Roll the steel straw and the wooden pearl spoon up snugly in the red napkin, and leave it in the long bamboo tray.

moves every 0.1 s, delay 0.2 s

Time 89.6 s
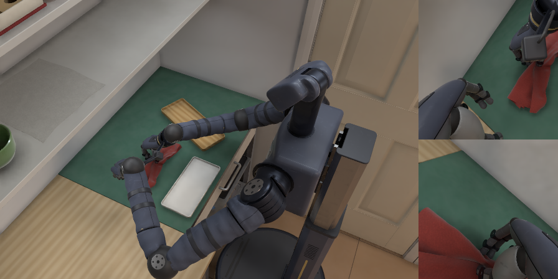C549 R448824506500600500410500544007t515531623i523552624m506554624r491541557l479540552e541791532 L434800461500600500555500417048t515485625i523422626m506422625r490460566l478461560e474770368

R500485500t500499501i500500501m500499501r499501501l500501501
R500485500t500501500i500498500m500499501r500500502l500500502
R500487500t500504499i500497499m500497499
Rt500505499i500496499m500496499
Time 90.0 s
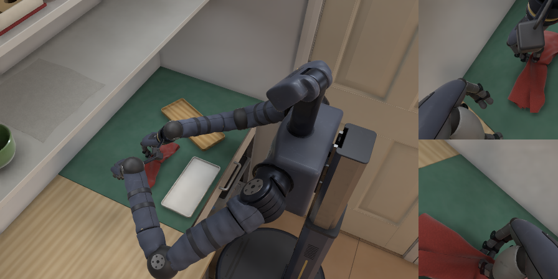C549 R448819506500600500410500545003t516534623i523552625m506552624r490542558l479541552e539789532 L434800461500600500555500417048t515485625i523422626m506422625r490460566l478461560e474770368

Rt500505499i500496499r500500499l500500499
Rt499499502i501499501m500499502r500498507l501499506
Ri501501501m500502502
Rt500500502i500502501r500499506
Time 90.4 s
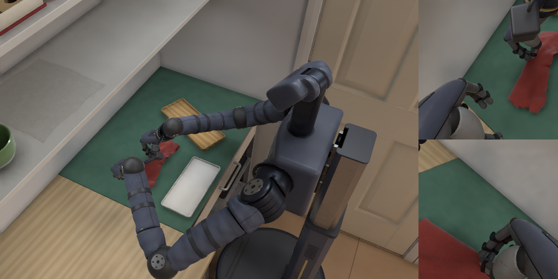C549 R448817506500600500410500545000t515538622i523548624m506548623r490542559l478540553e539789532 L434800461500600500555500417048t515485625i523422626m506422625r490460566l478461560e474770368

Rt500498501i500509501m500510501l500500502
Rt500490500i500517501m500518500
Rt500481500i501527501m500520500
Rt500481500i500518500m500520500
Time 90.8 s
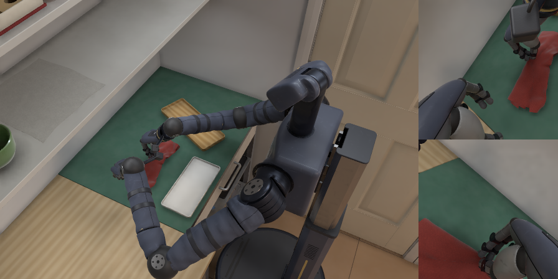C549 R448817506500600500410500544003t515536624i524554625m506555625r490540566l479539560e539789532 L434800461500600500555500417048t515485625i523422626m506422625r490460566l478461560e474770368

Ri500513499
hold
hold
Ri500501500
